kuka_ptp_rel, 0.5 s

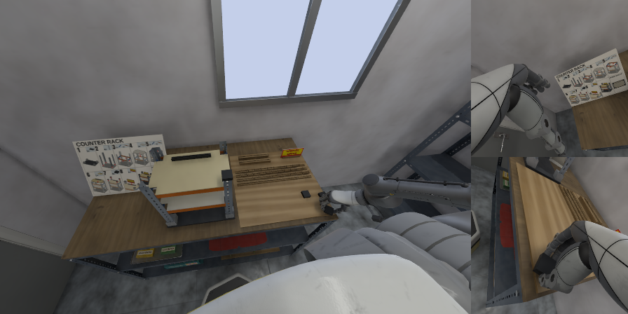R joints -36 83 -13 102 132 -23 -83, 257 -582 868, 0 0 -100, 78 62 0, 32, tips 15 27 134, 25 76 135, 6 76 135, -11 71 131. L joints 44 95 -8 120 90 -87 42, 536 440 1434, 0 0 -100, -100 0 0, 104, tips 9 10 133, 25 -112 135, 7 -113 135, -11 -113 131. Torso joints 901. Base. Head -23 47. Camera 126 -32 1599, 63 -26 -73, -39 -92 0

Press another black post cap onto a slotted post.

R: PTP_REL {A1 -6.05, A2 3.26, A3 6.13, A4 3.11, A5 2.58, A6 0.37, A7 0.36}
R: GRIP(17.3)
L: PTP_REL {A1 0.20, A2 -0.10, A3 -0.12, A4 0.02, A5 -0.05, A6 -0.12, A7 0.07}
